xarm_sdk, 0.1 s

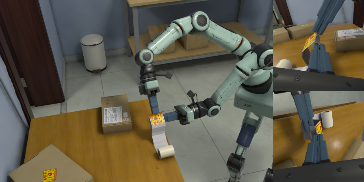R 450 -399 132, 39 46 -80, 52 61 60, 0. L 435 -373 88, 76 -65 0, -61 -71 -34, 0. Camera 1183 48 875, -65 -47 -60, -55 83 -6
right.set_servo_cartesian([450.4, -398.7, 131.7, 143.0, 0.0, 139.3])
right.set_gripper_position(3)
left.set_servo_cartesian([434.6, -373.2, 88.2, -90.0, -70.3, -130.8])
left.set_gripper_position(1)

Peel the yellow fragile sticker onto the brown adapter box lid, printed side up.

right.set_servo_cartesian([447.2, -402.5, 128.8, 131.1, 0.2, 139.3])
right.set_gripper_position(0)
left.set_servo_cartesian([432.5, -376.3, 90.1, -88.7, -77.6, -132.0])
left.set_gripper_position(0)
